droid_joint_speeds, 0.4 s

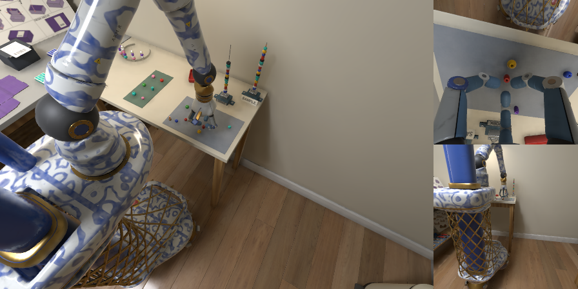R joints 15 39 -8 124 15 18 -107, 403 -139 810, 0 0 -100, 33 95 0, 20, tips 0 -19 132, 16 9 132, -16 9 132. Torso joints 560. Base. Camera -58 -402 1479, 50 21 -84, 47 -88 6

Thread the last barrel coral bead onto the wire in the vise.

[0.03, 0.11, 0.05, -0.02, 0.01, -0.10, 0.00, 0.90, 0.000, 0.005, 0.000, -0.004, -0.001, 0.000, 0.005, -0.003, 0.000, 0.000, 0.000, 0.000, 0.000]
